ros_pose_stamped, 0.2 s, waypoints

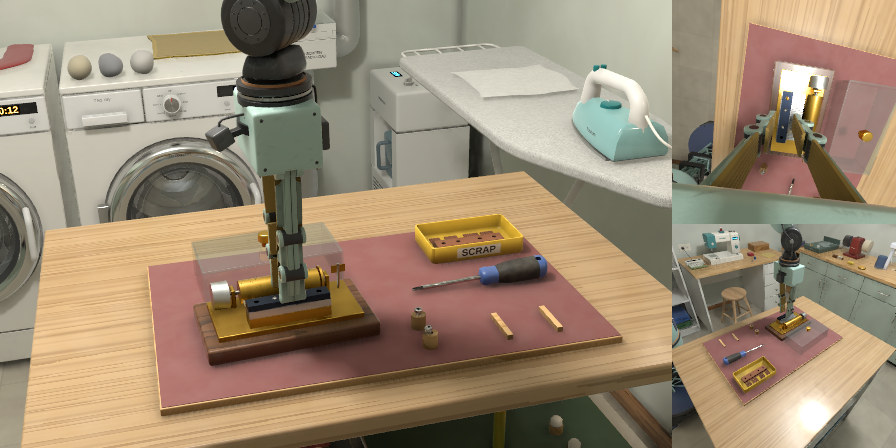R 624 -471 104, 0 0 -100, 10 -100 0, 34. Camera 755 580 652, -17 -90 -41, -98 20 -3
pose: {position: {x: 0.6239, y: -0.4707, z: 0.1043}, orientation: {x: 0.999, y: 0.050, z: -0.002, w: 0.001}}
gripper: {position: 0.0337}

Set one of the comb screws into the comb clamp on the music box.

pose: {position: {x: 0.6012, y: -0.4616, z: 0.1270}, orientation: {x: 0.993, y: 0.120, z: -0.002, w: -0.003}}
gripper: {position: 0.0198}
